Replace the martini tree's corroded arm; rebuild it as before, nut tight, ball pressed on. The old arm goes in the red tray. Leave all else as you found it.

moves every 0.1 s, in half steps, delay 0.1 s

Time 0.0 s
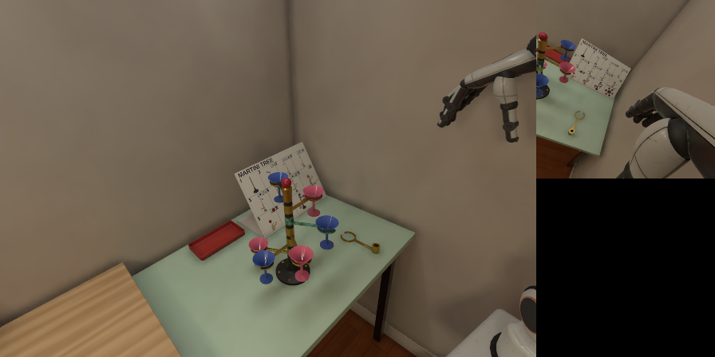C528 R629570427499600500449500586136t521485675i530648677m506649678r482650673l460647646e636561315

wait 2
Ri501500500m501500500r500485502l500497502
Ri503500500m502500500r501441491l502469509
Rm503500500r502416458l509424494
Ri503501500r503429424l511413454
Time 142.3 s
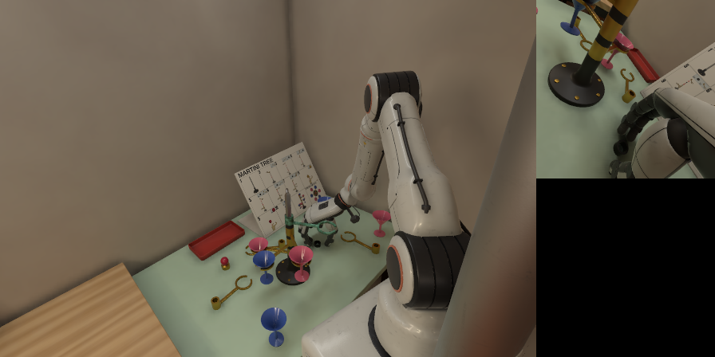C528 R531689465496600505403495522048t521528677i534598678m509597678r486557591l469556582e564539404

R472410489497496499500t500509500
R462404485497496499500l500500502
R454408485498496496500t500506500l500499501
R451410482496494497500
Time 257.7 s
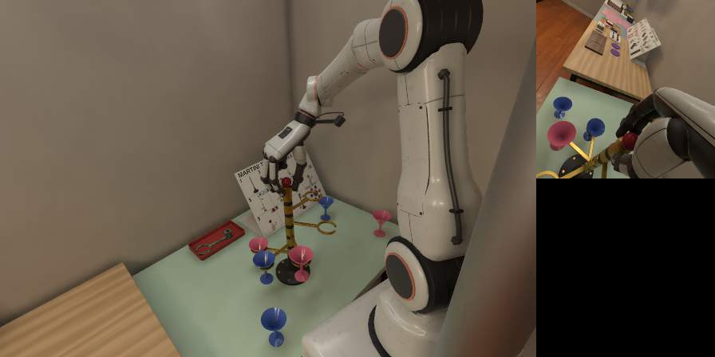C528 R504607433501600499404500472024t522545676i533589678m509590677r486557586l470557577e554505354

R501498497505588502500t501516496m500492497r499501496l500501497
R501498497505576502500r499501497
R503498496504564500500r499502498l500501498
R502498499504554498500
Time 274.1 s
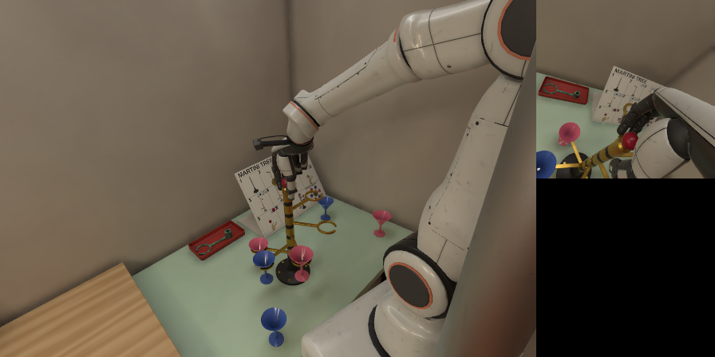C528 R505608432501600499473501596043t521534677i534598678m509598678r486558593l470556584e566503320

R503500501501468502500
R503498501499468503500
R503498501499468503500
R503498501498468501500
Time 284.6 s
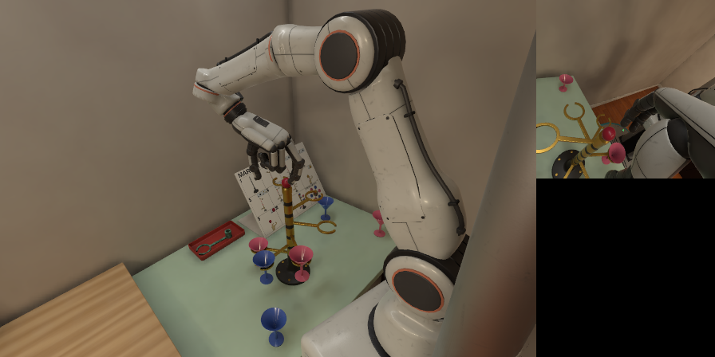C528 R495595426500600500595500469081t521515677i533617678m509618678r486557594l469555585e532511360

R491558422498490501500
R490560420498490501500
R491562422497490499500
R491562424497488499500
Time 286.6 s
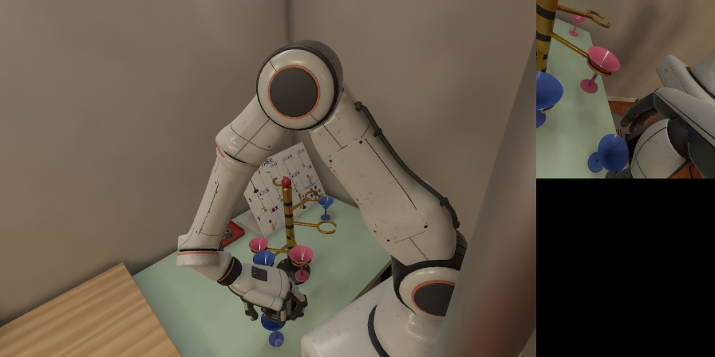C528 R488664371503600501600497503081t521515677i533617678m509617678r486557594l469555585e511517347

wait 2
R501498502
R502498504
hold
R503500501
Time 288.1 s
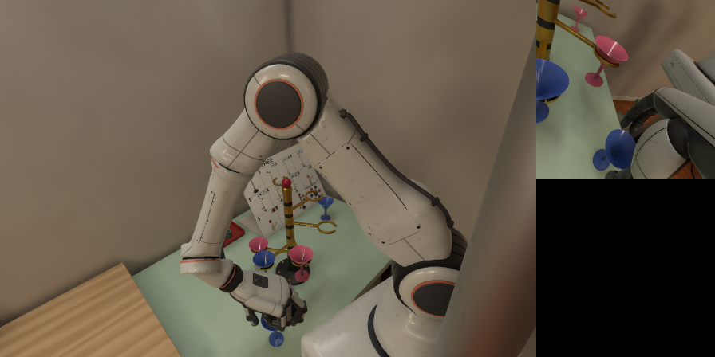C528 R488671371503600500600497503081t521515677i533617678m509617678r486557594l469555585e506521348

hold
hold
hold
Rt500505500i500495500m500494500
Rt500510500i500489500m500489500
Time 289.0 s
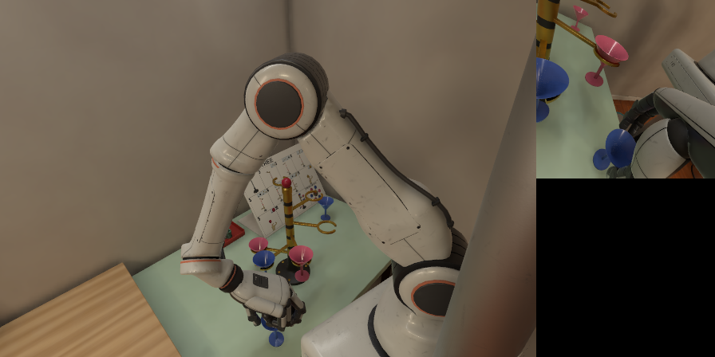C528 R488671371503600500600497503068t521521677i533611678m509611678r486557593l470555584e506521348

Rr500500498l500501498
Rt500501500r500500503l500499502
Rt500503500i500499500r500500502l500499501
Ri500498500r499500500
R503488501m500499500r500500497l500501498
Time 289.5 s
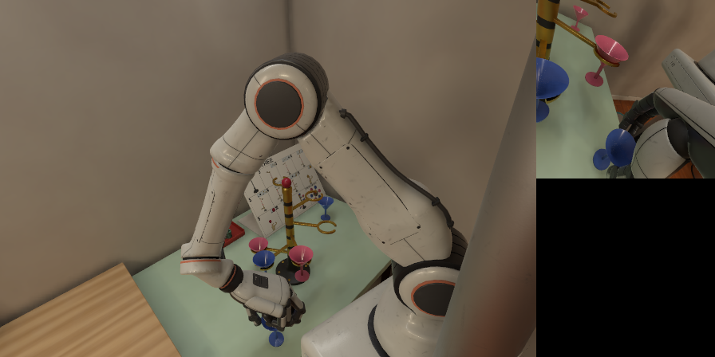C528 R488671371503600500600497503064t521523677i534609678m509609678r486557593l470555583e506521348

R503472501t500503499m500498499
R507452501
R516434501l501500499
R535426503
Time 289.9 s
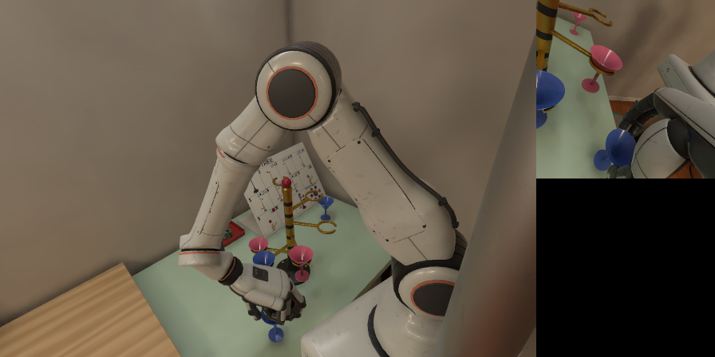C528 R489664371502600500600498503063t521524677i534608678m509608678r486557590l469556582e510518347

R561430506500502500500
R577434511
R582436517
R581440529
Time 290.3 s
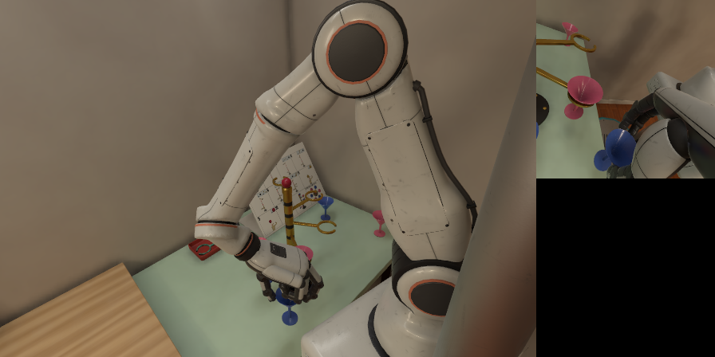C528 R502648373501600500600499503063t521524676i534608678m509608678r486557590l470556581e528508344

R579448543
R576454559501502497500
R569462568
R567466576
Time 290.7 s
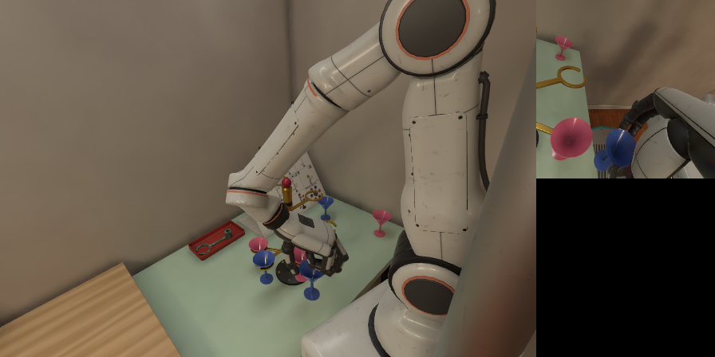C528 R518637384500600499600500502063t521524676i534608678m509608678r486557590l470556581e547503339

R566468579
R564468580
R564468580504502496500
R564468580
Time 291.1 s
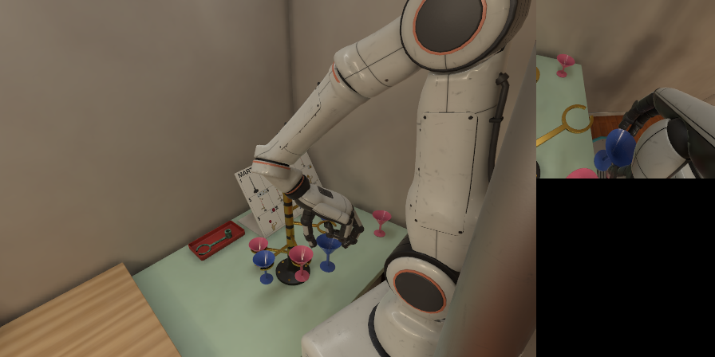C528 R531630401500600499600500501063t521524676i534608678m509608678r486557590l470556581e553502338

R563468578503502496500
R554472569
R541480551
R525488532
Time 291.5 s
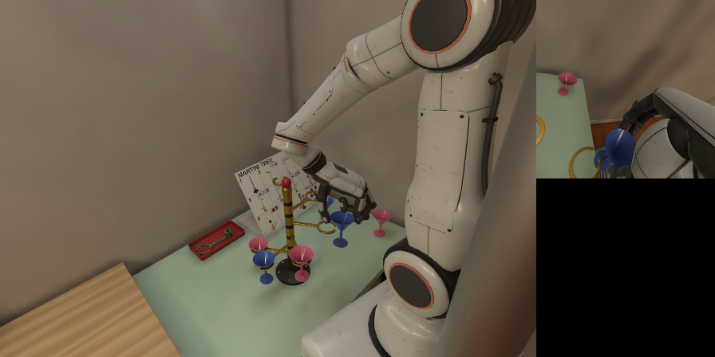C528 R543624417500600499600500500063t521524676i534608678m509608678r486557590l470556581e554502339

R512494514
hold
hold
R500500500
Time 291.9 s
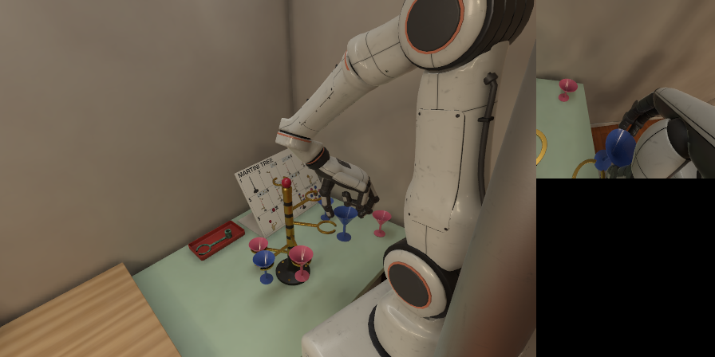C528 R545623420501600500600499500063t521524676i534608678m509608678r486557590l470556581e554502340

hold
hold
R500500500
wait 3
R483502502505500497500
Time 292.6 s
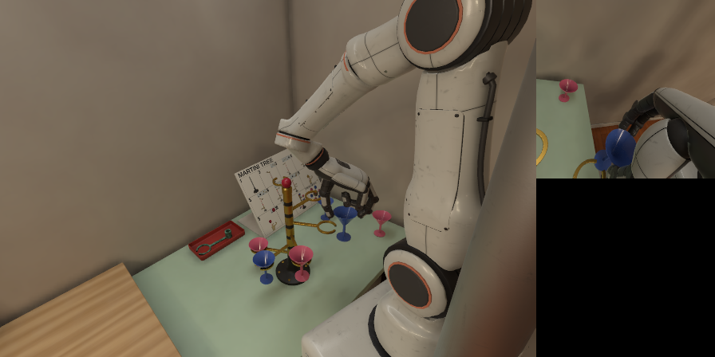C528 R545623420502600500600498500063t521524676i534608678m509608678r486557590l470556581e554502340

R465506506508500494500
R453510512
R453514517
R464522513
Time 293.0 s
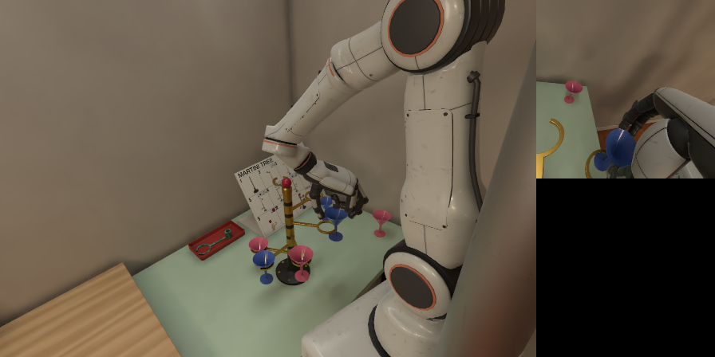C528 R538625422505600504600495500063t521524676i534608678m509608678r486557590l470556581e550503344

R475528508
R488530504
R498528501
R504522498
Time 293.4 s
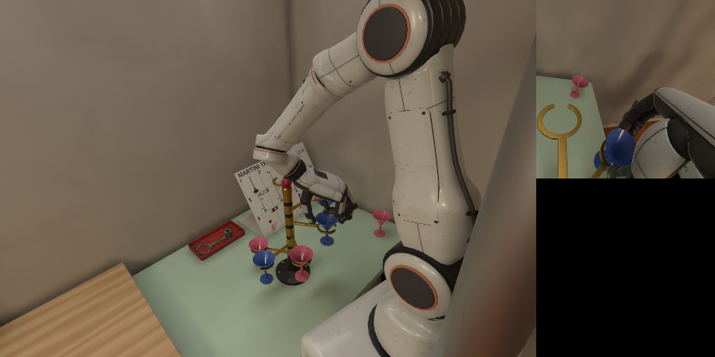C528 R533631423505600504600495500063t521524676i534608678m509608678r486557590l470556581e545505351

R504514498
R502508499
hold
hold
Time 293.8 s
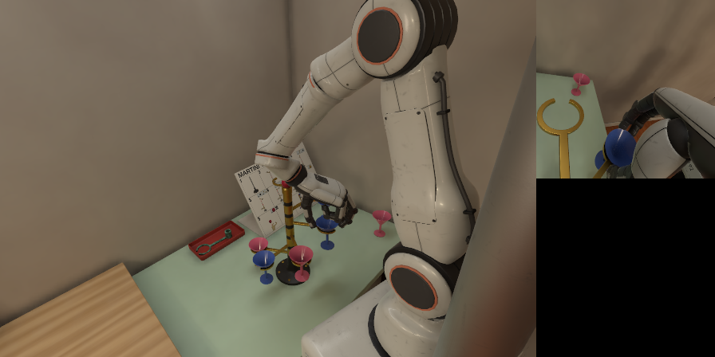C528 R533634423505600504600495500063t521524676i534608678m509608677r486557590l470556581e544506352

hold
Rt501501500r499501499
Ri500498499
R502498499
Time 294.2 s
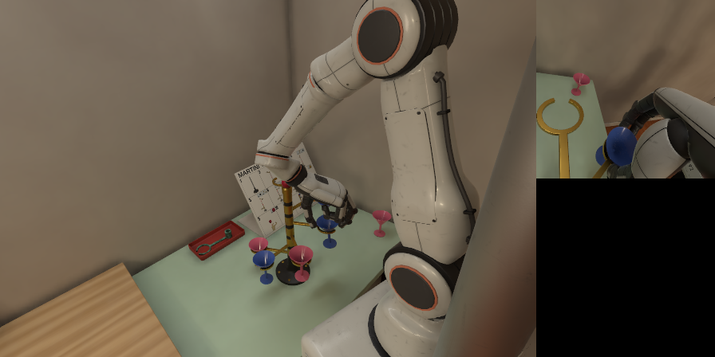C528 R533634423505600504600495500062t522525676i534608678m509607677r486558589l470556581e544506352

Ri500499500
R502498499t500502500
R502498499
hold
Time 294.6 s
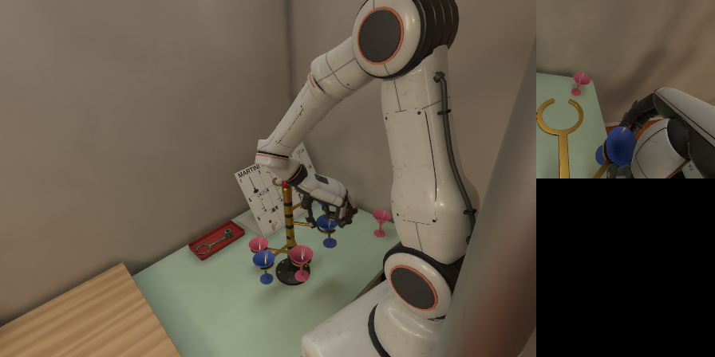C528 R533634423505600504600495500061t522525676i534607678m509607677r486558589l470556581e544505352

Rt500501500
hold
Rt500499500i500501500m500501500
Rt500498500i500502500m500502500
Rt500497500i500503500m500503500
Rt500497500i500503500m500503500
Rt500494500i500506500m500506500r500500501l500500501
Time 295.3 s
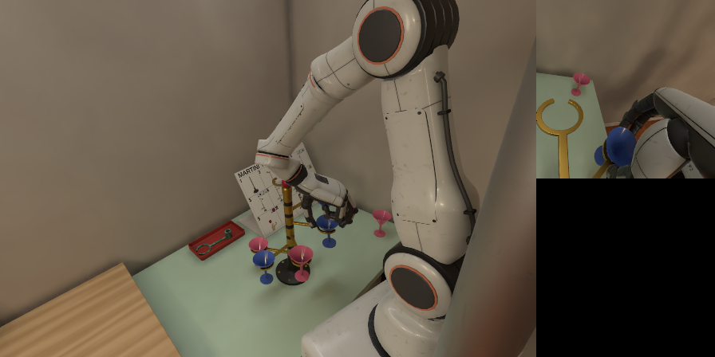C528 R533634423505600504600495500065t522523676i534609678m509609677r486558589l470556581e544505352

Rt500493500i500507500m500507500r500500503l500500502
Rt500495500
Rr500500503l500500502
hold
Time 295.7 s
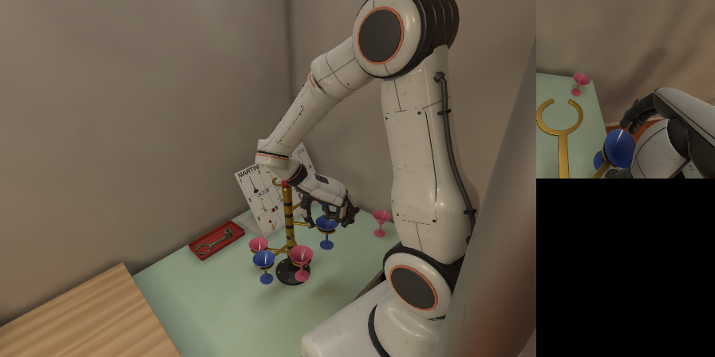C528 R533634423505600504600495500079t522516676i534617678m509616677r486558592l469556583e544505352

Rl501499501
R502496499l501499501
R503478501
R506460504
R517456512500498500500
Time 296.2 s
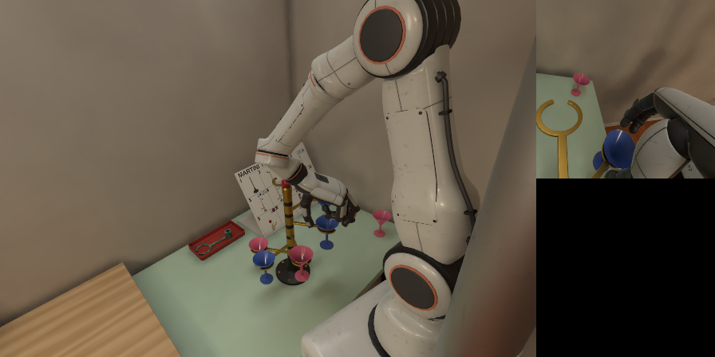C528 R533632424505600504600495500080t522516676i534617678m509617677r486557593l470555584e545505351

R531462523500496500500
R551478540500494500500
R568492551498494501500
R575502557498494501500
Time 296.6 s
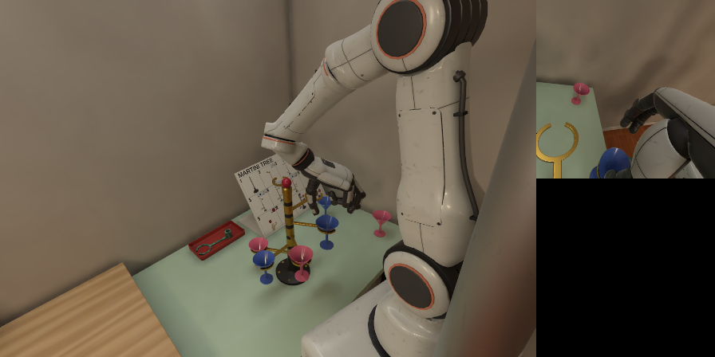C528 R539624429504600504600496503080t522516676i534617678m509617677r486557593l470555584e549504348

R577504560500492500500
R577508562502490499500
R579516561501490497500
R576530559501492497500
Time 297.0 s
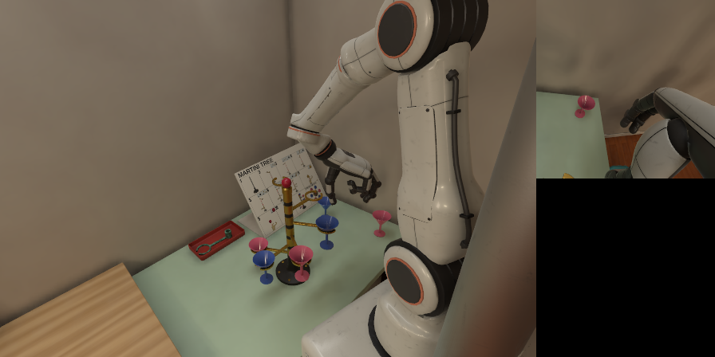C528 R555625442502600502600498509080t522516676i534617678m509617677r486557593l470555584e551505352

R573540558502492499500
R567550554502490499500
R564558549504492498500
R558564545504492498500
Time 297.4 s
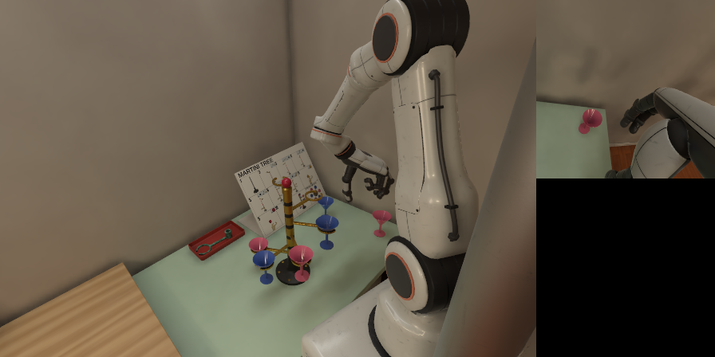C528 R571634455502600501599498516080t522516676i534617678m509617677r486557593l470555584e553508364

R557568543502492499500
R555570544502492499500
R555568544504492498500
R554568542504492498500
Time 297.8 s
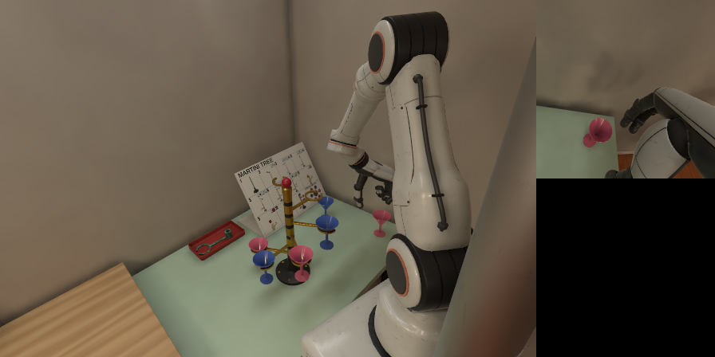C528 R584648466501600500598499522080t522516676i534617678m509617677r486557593l470555584e556514377

R553564539502492499500
R540550532502494499500
R526534521502496499500
R512518510
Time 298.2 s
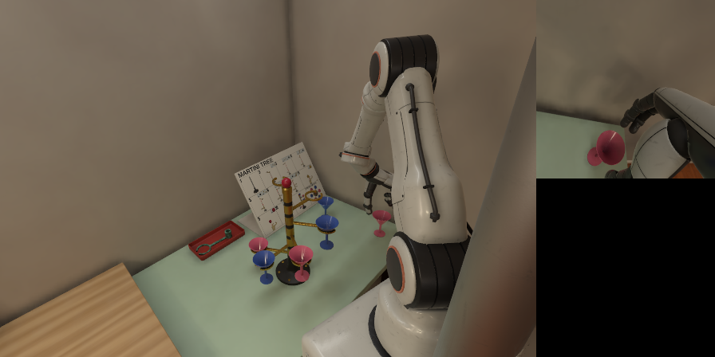C528 R595662475501600500596499527080t522516676i534617678m509617677r486557593l470555584e561523389

hold
hold
hold
hold
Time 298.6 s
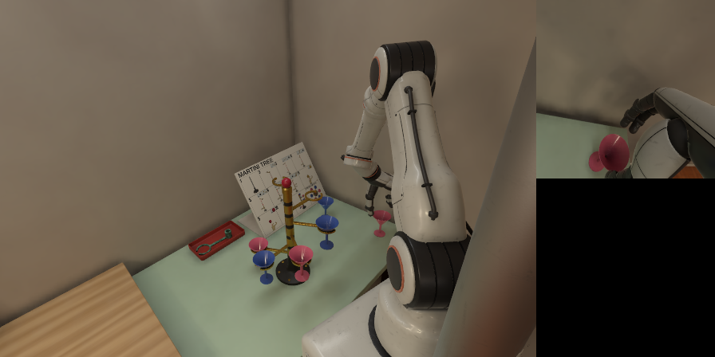C528 R596664476502600500596498528080t522516676i534617678m509617677r486557593l470555584e562525391

hold
R498498496
hold
hold
hold
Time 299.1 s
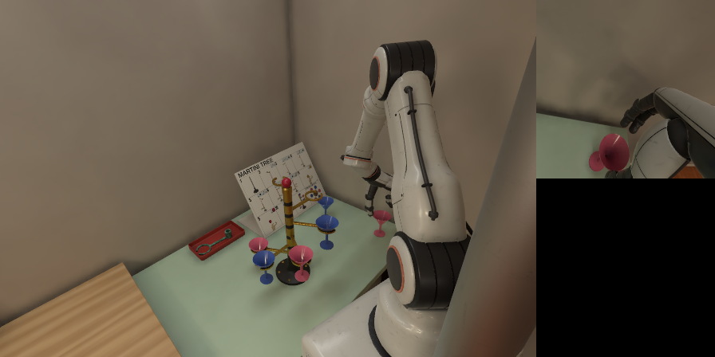C528 R596664476502600501596498528080t522516676i534617678m509617677r486557593l470555584e561525391

R499516498
R499532498502498499500
R499534498
R501524497
